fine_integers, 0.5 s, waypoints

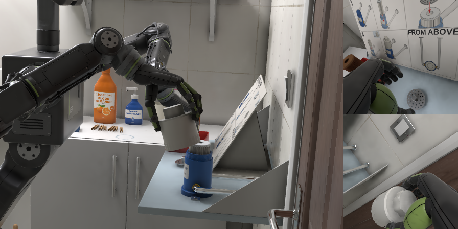R 407 -373 249, 32 -13 -94, 93 25 28, 70, tips 16 6 125, 21 92 125, 5 91 125, -13 85 122, -27 86 109. L 423 111 99, 10 -10 -99, -71 -70 0, 67, tips 15 -6 124, 21 -88 126, 4 -88 126, -13 -88 122, -27 -87 110. Base. Camera 439 -1524 498, -3 98 -20, 100 4 5
40684,-37295,24885,17386,21942,1325,7022,1554,600,12452,2065,9151,12513,452,9094,12539,-1267,8478,12189,-2715,8577,10942,42310,11088,9854,28403,-11821,1979,6686,1476,-587,12436,2149,-8760,12555,396,-8786,12566,-1274,-8781,12171,-2677,-8694,10980,0,0,0

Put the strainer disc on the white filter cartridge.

40588,-37266,24983,17381,21932,1336,5533,1739,4797,11556,1877,6449,12311,643,7589,12432,-1263,8456,12187,-2707,8582,10939,42219,11149,8627,28422,-11797,2010,6661,1480,-550,12440,2145,-8824,12551,397,-8846,12558,-1269,-8747,12154,-2714,-9016,10861,4,-1,2
